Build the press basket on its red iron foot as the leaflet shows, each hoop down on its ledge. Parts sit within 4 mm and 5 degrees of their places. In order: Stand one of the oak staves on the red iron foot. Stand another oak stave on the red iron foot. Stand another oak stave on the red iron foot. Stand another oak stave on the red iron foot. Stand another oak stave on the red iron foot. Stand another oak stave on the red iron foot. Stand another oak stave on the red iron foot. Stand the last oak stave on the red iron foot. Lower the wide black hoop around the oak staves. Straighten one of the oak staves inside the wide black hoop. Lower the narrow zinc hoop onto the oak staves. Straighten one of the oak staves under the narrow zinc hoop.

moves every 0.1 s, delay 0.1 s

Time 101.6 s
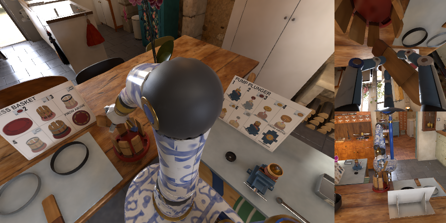C550 R442627352446581521420458458038t500481642i529509645m471508645e504528281

R564497507481507510500
R562506505480507511500
R555524506481508510500
R545541507483508508500e493512566
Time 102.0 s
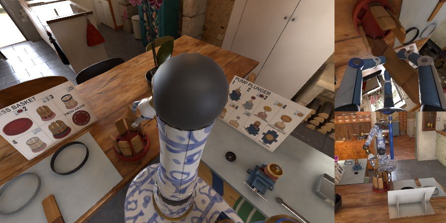C550 R465629354436577507424439479038t500481642i529509645m471508645e504528286

R531554507486507505500e497520574
R518559506490506503500e500527573
R504557503493504501500
R494551501496502499500
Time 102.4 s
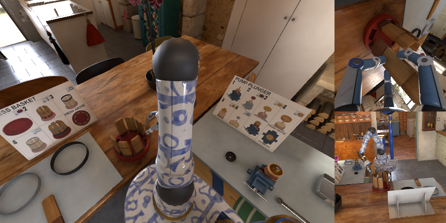C550 R476655356430572498428430500038t500481642i529509645m471508645e502539322

R490537500498501499500
R490523500
R494510500
hold
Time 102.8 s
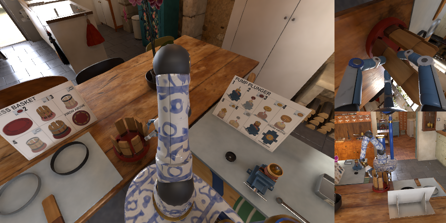C550 R472666356430572497428430502038t500481642i529509645m471508645e501546332

R500500499
hold
hold
hold
R495502500
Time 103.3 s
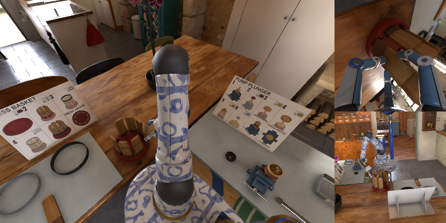C550 R472666356431572497428431502038t500481642i529509645m471508645e501546332

R490505500501501500500
R488507500
R490508499501501499500
R494509500
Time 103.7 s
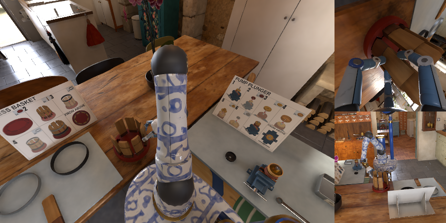C550 R468669356431572499428431502038t500481642i529509645m471508645e499547334

R498509500
R500508500
R501508500
R500508500
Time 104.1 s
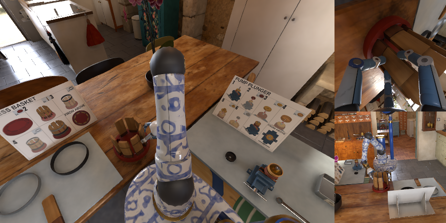C550 R467673356431573499427431502038t500481642i529509645m471508645e499550337

R500508500
hold
hold
hold
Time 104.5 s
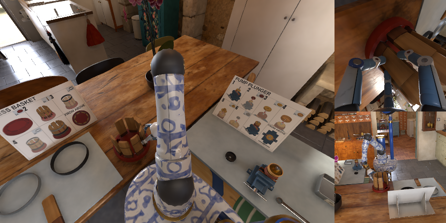C550 R467675356431572499428431502038t500481642i529509645m471508645e499552339

R500500500
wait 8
Ri481496493m519496493
R501501500t500496501i485498496m515498496
R502501501t500486504i496505500m504505500
R503502501t500479505i506511502m493511502
R503502500t500482503i508511502m491512502
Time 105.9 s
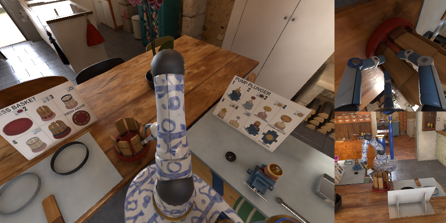C550 R468676356431573499427431502046t500471645i530511645m470510645e499553339

R503502500i508510501m491510501
R503502500i505505500m496506500
R503501500i501502500m499502500
R506499500
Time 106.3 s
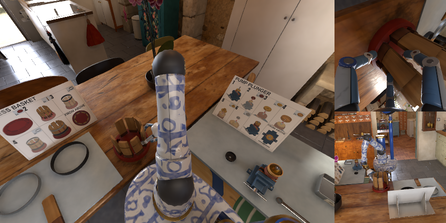C550 R469677356431573499427431502070t500458647i538522647m462521647e499553340

R511496500
R517493501502500499500
R521491504504498496500
R518489512510496490500
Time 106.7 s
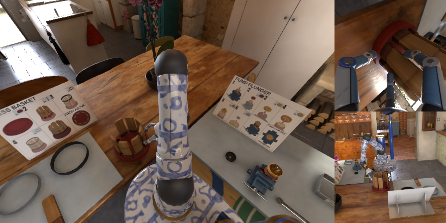C550 R474675356432573500427432501070t500457647i537522647m462522647e502552339

R513487521516495483500
R509485526520495478500
R506482530521496475500
R504479531520498473500
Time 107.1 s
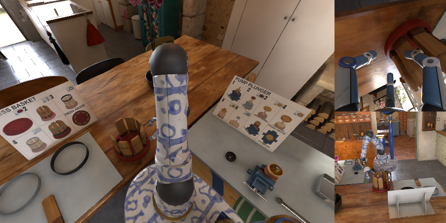C550 R481670365449585513414451483070t500457647i537522647m462522647e499543328

R503478529519501473500
R501482521514503479500
R499488512509504486500
R499490509506504490500
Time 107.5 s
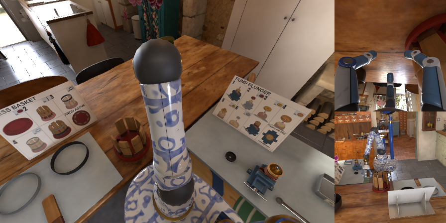C550 R483662377481591536404489475070t500457647i537522647m462522647e493535313

R499490507505504490500e488498488
R499492507505504490500e474501488
R499492508505504490500e459505485
R499491506505505490500e446510479
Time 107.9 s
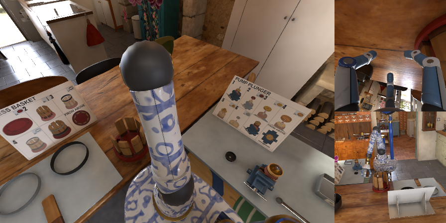C550 R483657381498589545402507482070t500457647i537522647m462522647e482535306

R498489505505506490500e439515474
R497488504505506490500e439521471
R497488504505506490500
R498489504505506491500
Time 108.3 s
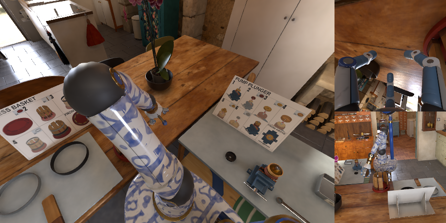C550 R483653383513586550403521490070t500457647i537522647m462522647e457543295

R497488503505507490500e446539471
R495484501506511485500e433563460
R491478499507514481500e431586455
R486475495507517478500e442603460
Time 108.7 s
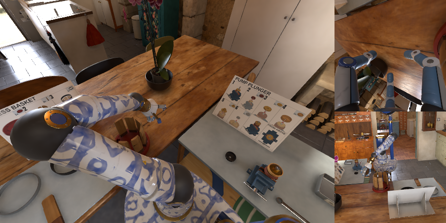C550 R482646384535577553408538505070t500457647i537522647m462522647e431568279

R483475491505521476500e458610475
R477479485501524476500e475597492
R471485479498525477500e489575509
R466491471493526480500e495556519
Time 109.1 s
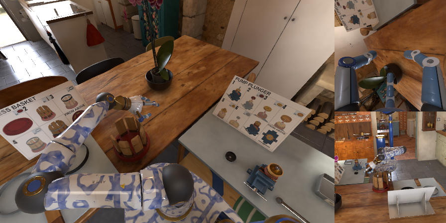C550 R475636380568559543427562530070t500457647i537522647m462522647e420600272

R461496463488527484500e499533526
R459501457485526492500
R460504454485524501500
R462503452485523509500e501474513
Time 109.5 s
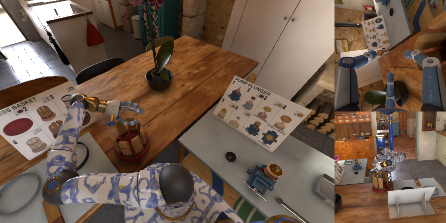C550 R457634361589545503458581541070t500457647i537522647m462522647e419614280

R464502451486522515500e502462507
R464502453488522518500e508435508
R463504454490522517500e518413513
R465505459491521513500e524424519
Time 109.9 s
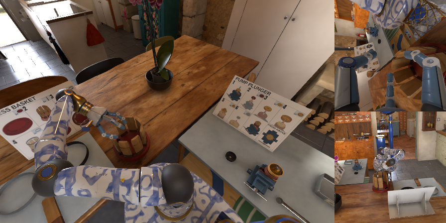C550 R440635339574559469455579542070t500457647i537522647m462522647e422588283

R468504466493518510500e522448522
R475503475494515507500e516469518
R483501483496511505500e510482513
R490501491497506504500e506490508
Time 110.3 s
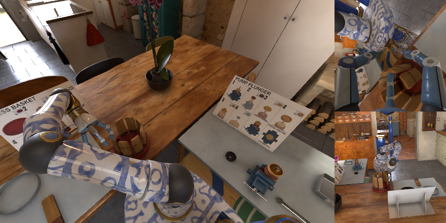C550 R427637325558563449456577546070t500457647i537522647m462522647e429574290

hold
R499500499
hold
hold
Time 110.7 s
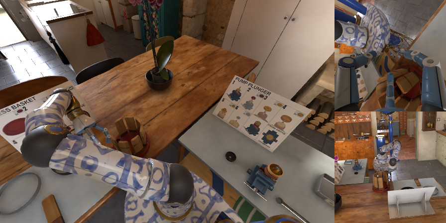C550 R426637324555564446456577546070t500457647i537522647m462522647e430573291

B500502500
B500507500
B500514500
B500520500
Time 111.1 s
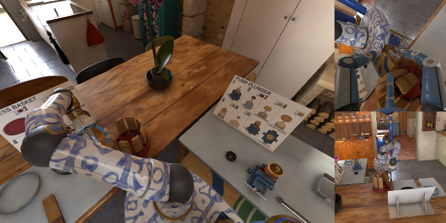C550 R425637324554564446455577546070t500457647i537522647m462522647e429573290

B500527500
B500533500
B500539500
B500543500
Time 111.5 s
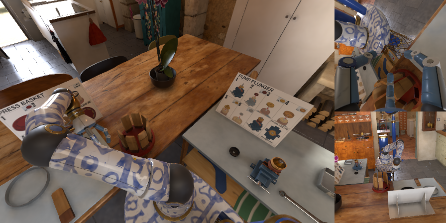C550 R425637324554564446455577546070t500457647i537522647m462522647e429573291

B500546500
B500549500
B500551499
B500551499
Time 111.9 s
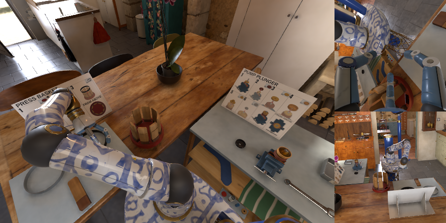C550 R426637324554564446455577546070t500457647i537522647m462522647e428573289

B500550500
B499548500
B499546500
B500543500
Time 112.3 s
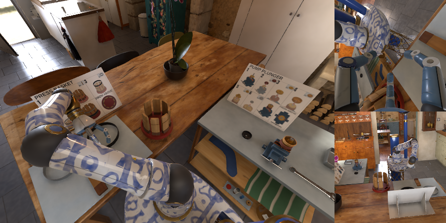C550 R426637324555564446456577546070t500457647i537522647m462522647e430573291

B500538500
B500532500
B500527500
B500521500
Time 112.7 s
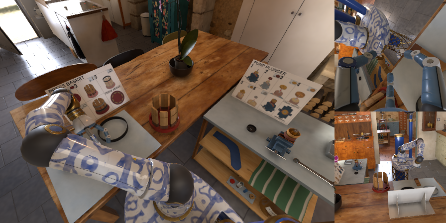C550 R426637324555564446456577546070t500457647i537522647m462522647e430573291

B500513500
B500506500
hold
hold
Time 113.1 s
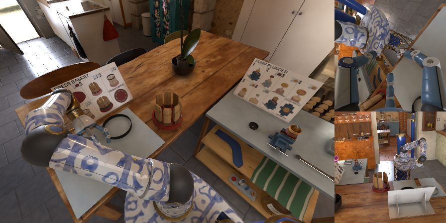C550 R426637324555564446455577546070t500457647i537522647m462522647e430573291

R500508501501499499500
R500519502502498498500
R500534502502497498500
R500546501502496499500
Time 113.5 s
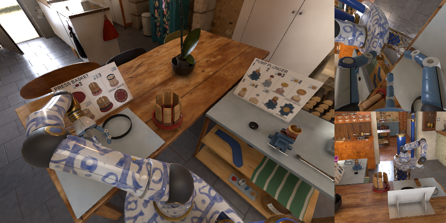C550 R425641324556564448456577547070t500457647i537522647m462522647e428575291

R499555500501496501500
R497559499499498504500
R496555497498502504500
R497547496499506503500
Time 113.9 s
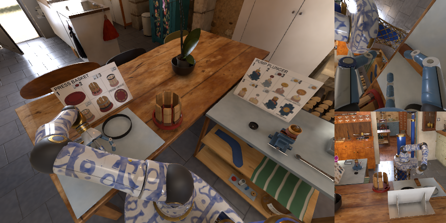C550 R425664324558564450453576544070t500457647i537522647m462522647e423588292

R498535496501505502500
R499523498501503501500
R499511500
R500503500
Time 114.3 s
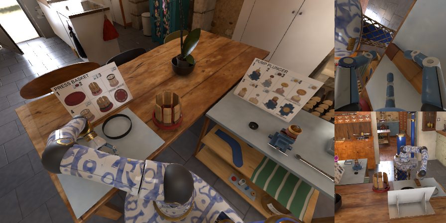C550 R423681323554565446455576547070t500457647i537522647m462522647e422598295

hold
hold
R502506499
R503512498500499500500
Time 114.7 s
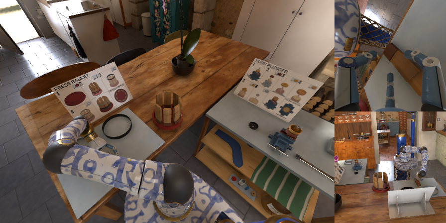C550 R423681323553565447454576547070t500457647i537522647m462522647e422598295

R503514499
R501513500
R500510500
R500507500
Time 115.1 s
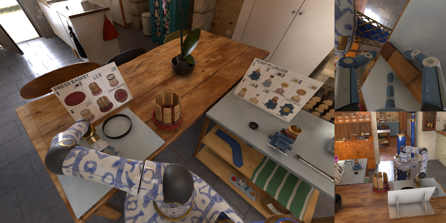C550 R424687322554565447454576546070t500457647i537522647m462522647e421602295

R500504500
hold
hold
R500501500t500503500i497499500m503499500
R500502500t500508500i493496500m507496500
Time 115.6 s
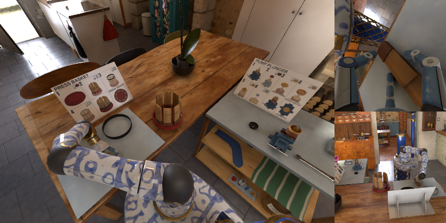C550 R424689322554565447454576546070t500457647i537521647m462521647e421603296

R501502500t500512500i489494500m511494500
Rt500512500i489494500m511494500
Rt500501499i498499499m502499499
R500499501t500503498i492496497m508496497
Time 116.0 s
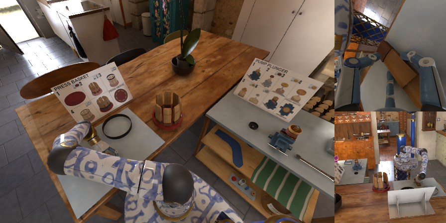C550 R424689322554565447454576547051t500469647i530517647m469517647e421603296

R500491501t500508496i483492493m517492493
R500482502500500502500t500514495i478489491m522489491
R500481509499503510500
R501484518497506519500t500505498
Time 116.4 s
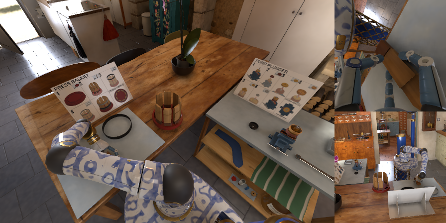C550 R424685323552567447452574547039t500480642i529511645m471511645e422597296

R503486526498509527500t500501500e516461527
R504488529500511531500
R505488530502512532500
R506488530504513531500
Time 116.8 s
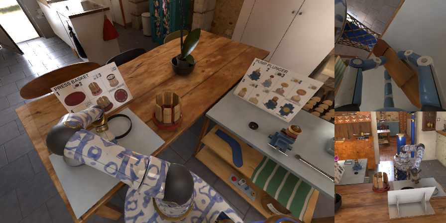C550 R424680332519578441435556552037t500482641i529509645m471509645e428585305

R508488529507515530500
R509488528508518529500
R510488526509520527500
R510489525509521525500
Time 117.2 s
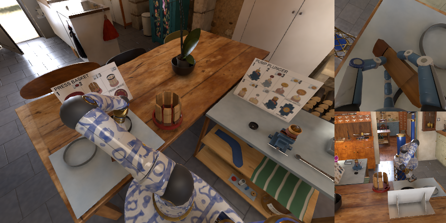C550 R426676345470581449431519570037t500482641i529509645m470509645e440571317

R508490524510523523500
R507491526510525522500
R506491527511526519500e517495515
R506492529513528517500e511499511
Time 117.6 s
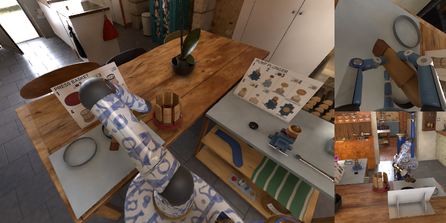C550 R428671356430568477458487590037t500482641i528509645m470509645e451564326

R506494532514529514500e507502509
R506496534514529512500e503505508
R505498534515530509500m521497493e496508503
R505499533516531506500i480497493e489511498
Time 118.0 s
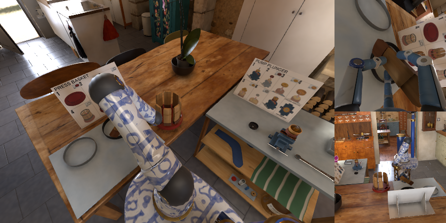C550 R430668371417551522503464593037t500482641i528508645m470508645e455565330

R505500530516532504500e482513493
R505501526515532502500e478514489
R506501521515532500500e476515485
R508499517515532499500e474515481
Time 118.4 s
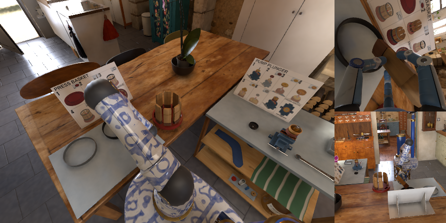C550 R434667386435536567545447572037t500482641i528508645m470508645e449570328

R511498513514533499500
R512496510513533498500
R515495508510534496500
R517494508507534496500
